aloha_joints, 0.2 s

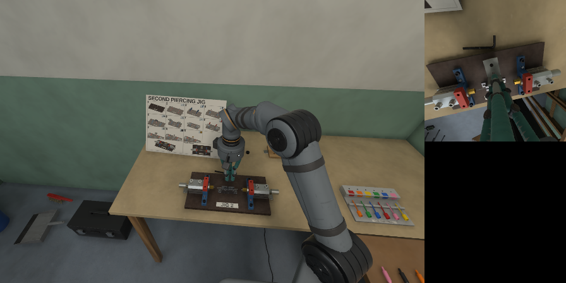R joints 32 -67 36 84 -22 73 -17, 528 146 80, -2 -4 -100, 54 -84 2, 12. Torso joints 674. Base. Camera 24 176 716, 75 7 -66, 9 -100 0
[0.555, -1.170, 0.634, 1.463, -0.378, 1.280, -0.301, 0.09, 0.674, 0.000, 0.000, 0.000]

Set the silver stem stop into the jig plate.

[0.563, -1.178, 0.632, 1.468, -0.372, 1.268, -0.294, 0.00, 0.674, 0.000, 0.000, 0.000]
